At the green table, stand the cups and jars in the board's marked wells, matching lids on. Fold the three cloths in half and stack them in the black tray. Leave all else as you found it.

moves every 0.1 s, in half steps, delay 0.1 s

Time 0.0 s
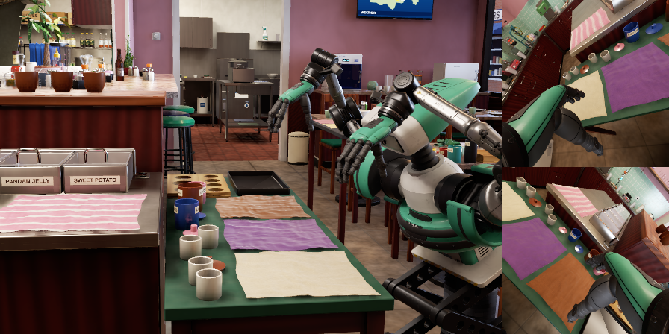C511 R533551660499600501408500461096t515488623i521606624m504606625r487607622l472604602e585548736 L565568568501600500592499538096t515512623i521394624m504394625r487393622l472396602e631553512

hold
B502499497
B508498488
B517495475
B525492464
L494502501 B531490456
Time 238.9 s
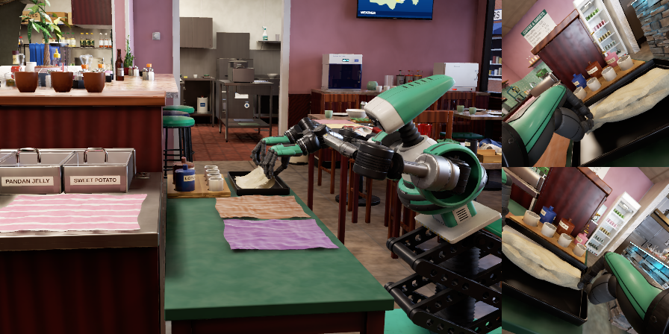C511 R516598770459590489410458489000t511549617i520540621m504562623r488547622l472586610e608586845 L520599720457590500590543511000t516467623i521454624m503456624r487453622l472451609e588571641

R518510502 L518512502
R518512500 L518514504
R516512502 L516512504e500498498
R510508502 L510508502
hold
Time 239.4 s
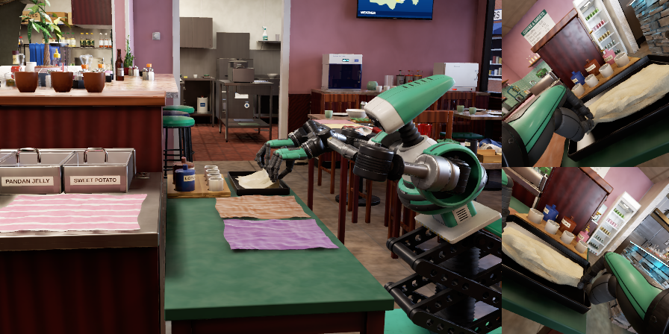C511 R520601770459590489410458489000t511549617i520540621m504562623r488547622l472586610e611586847 L524602721457590500590543511000t516467623i521454624m503456624r487453622l472451609e588572640

hold
hold
hold
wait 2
Rt507509496i499493496m500498499r499503500l500499500 Lt503473489i498514493m502504497r500497500l499498501
Rt505493503i501510503m500505501r499514502l500497500 Lt501490496i500496500m500490501r499489501l498490502
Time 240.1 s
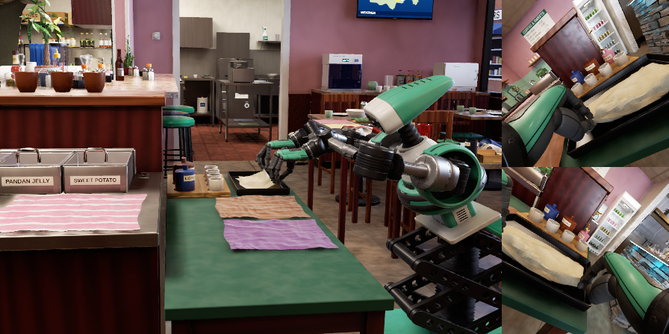C511 R520601771459591489410458489000t511549617i520540621m504562623r488547622l472586610e612586847 L524602721457590500590542511000t516467623i521454624m503456624r487453622l472451609e588572640

Rt503474507i503530505m500513502r499522501l500496500 Lt499509501i501475503m499476502r498473501l497476501
Rt502469507i502535504m500515502r500528500l500496499 Lt499518502i501468502m500469501r499473500l501477500
Rt503470506i501532504r500516499 Lt499522503i499474500m500475500r501481499l501482499
Rt502485501i499515499 Lt500513501i499487498r502491499l501491499
Rt502491500m500502500r501504499 Lt500504500i499497499m500496500l501494499
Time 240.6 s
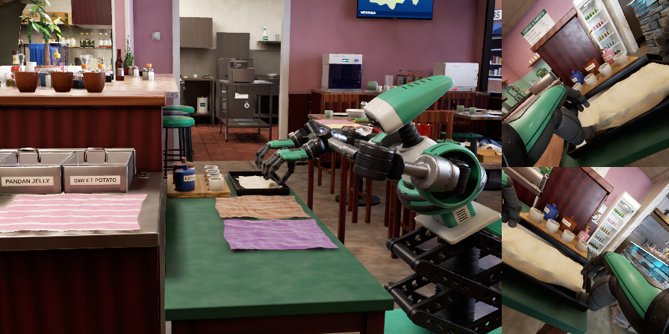C511 R520601771459590489410458489038t514523624i522575626m504577625r487575622l472580609e612586847 L524602721457590500590542511044t515483625i521424626m504424625r487424622l471425610e588572640

Rt502491501
Rt502490501
R502502499t502489501
Rt502489501
Rt502488501
Rt502488501
Rt502487501
Rt502487500
Rt502487500
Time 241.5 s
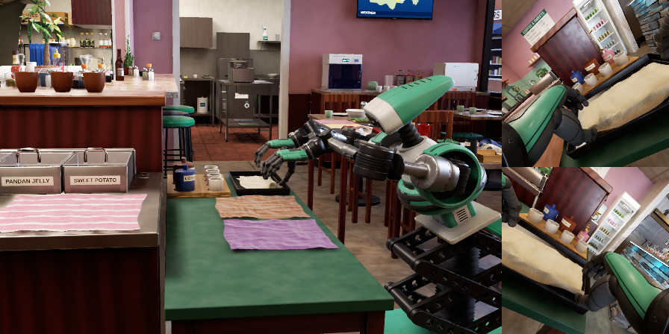C511 R520601771459590489410458489044t515518624i521578625m504578625r488578622l472580609e611586847 L524602721457590500590542511047t515484624i521422626m504422626r488422622l472420609e588572640

Rt502486500
hold
R504504499t502486500 L500496498
R504502499 L500494498
R502498499t502486500 L502492500
R502496499 L502492500
R502490499 L500486500
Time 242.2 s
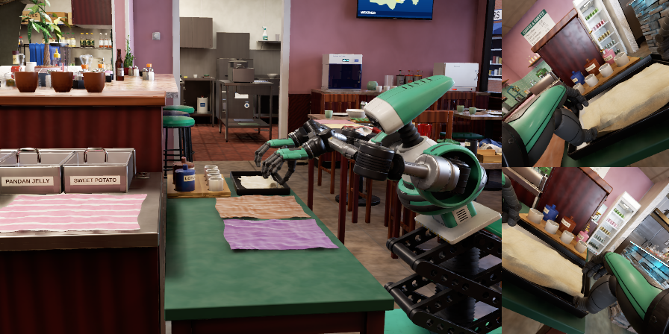C511 R520600771459591489410458489051t516512624i521578625m504578625r488578622l472580609e611586847 L525602721457590500590542511047t515484624i521422626m504422626r488422622l472420609e588572640

R501478496500500498500t501494500e491488496 L499476498500500498500
R499468496t500498500 L499468498501500496500
R497464497501500496500t499504500 L499464498501500496500
R497466497t499509500 L499466498501500496500
R497466497501500496500t499509500 L497466497499500496500
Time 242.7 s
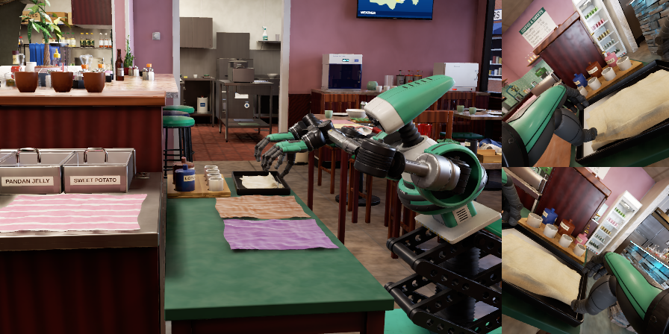C511 R520594770461592490409460489055t516507624i521578625m504578625r488578622l472580609e609584846 L524595720459591501591540512047t515484624i521422626m504422626r488422622l472420609e589569640

R499466498t499507500 L497466497
R499464498501500496500 L497466497501500496500
R499472498 L499474498e504486501
L500484498
R500498500
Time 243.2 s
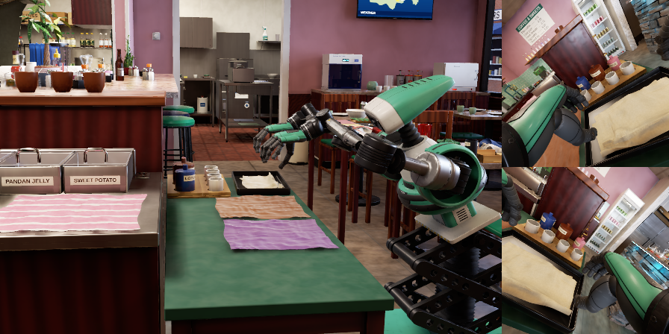C511 R519587769464593490408463488047t515515624i521578625m504578625r488578622l472580609e605582844 L523588720462593501592537512047t515484624i521422626m504422626r488422622l472420609e589566641

R500498500
hold
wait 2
B500503500
L500500500 B500511500
B500523499
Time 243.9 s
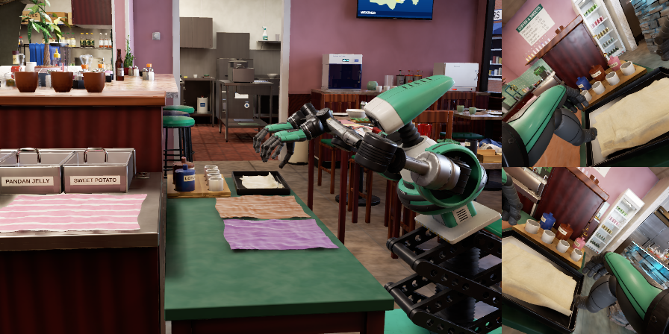C511 R519586769463593490408462489047t515515624i521578625m504578625r488578622l472580609e604582843 L523587720462593501592538512047t515484624i521422626m504422626r488422622l472420609e589566641

B500535499
B500546499
B501555499
B501562498
B501567498
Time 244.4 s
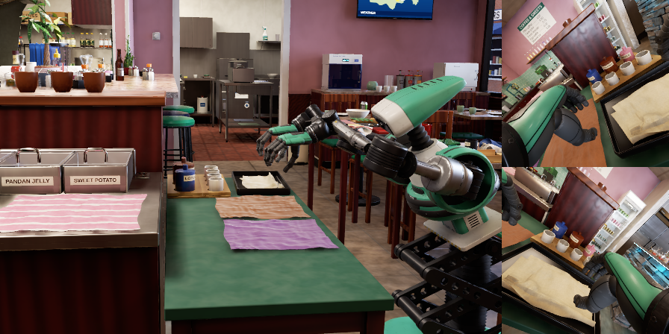C511 R522586749463593490408462489047t515515624i521578625m504578625r488578622l472580609e607582825 L526587699462593501592538511047t515484624i521422626m504422626r488422622l472420609e592566623

B500570498
B500571498
B500569498
B501565498
B501559498
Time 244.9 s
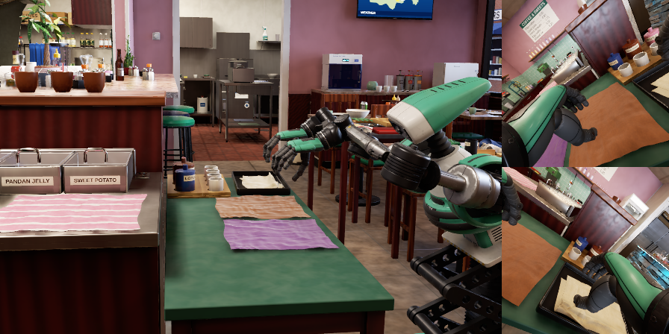C511 R527586714463593491408462489047t515515624i521578625m504578625r488578622l472580609e612582791 L530587665462593501592538511047t515484624i521422626m504422626r488422622l472420609e595566589

B501550498
B500540499
B500529500
B500517500
hold
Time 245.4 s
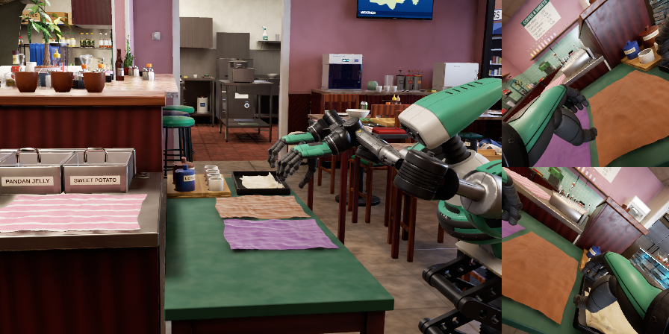C511 R529586693463593491408462490047t515515624i521578625m504578625r488578622l472580609e615582768 L533587644462593502592538510047t515484624i521422626m504422626r488422622l472420609e597566565

hold
hold
hold
hold
hold
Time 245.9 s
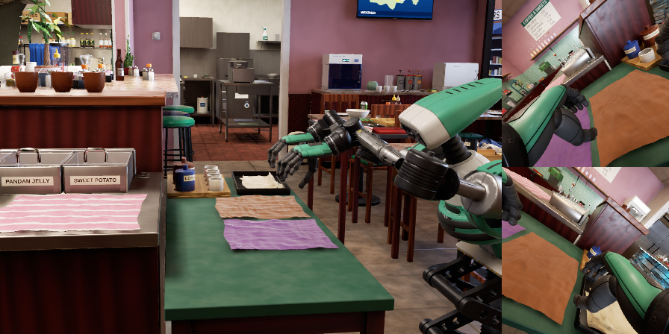C511 R529586694463593491408462490047t515515624i521578625m504578625r488578622l472580609e616582767 L533587644462593501592538510047t515484624i521422626m504422626r488422622l472420609e597566564

hold
hold
R496504466501500496500t500495500i500505500m500505500r500506500l501505500 L496504466501500496500t500504500i500496500m500496500r500495500l500495500
R487508433500500492500t500493500i500508500m500508500r500508500l501505501 L491508434500500492500t500507500i500492500m500493500r500492500l500492500
R481510412503498488500t500493500 L485510412501500488500t500507500
R483510414503498488500 L487510413503500488500e530514443
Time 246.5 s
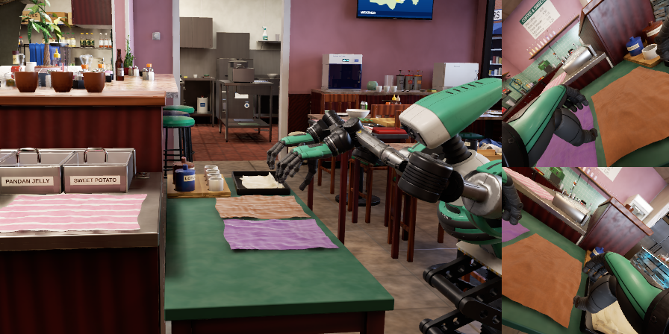C511 R528587688466593491407465490055t515512624i521582625m504582625r488583622l473585609e610582763 L532588638464593501593535510054t515487624i521419626m504419626r488418622l472415609e599567559

R486508417501500488500l500502500 L488508417503498488500e534512442
R486508417500500490500 L488508417501498488500e532512450
R485510414500500490500 L487510415501500488500e531516454
R482512416500500490500 L487512415501500488500e533514456
R482510416501500488500 L489510415500498490500
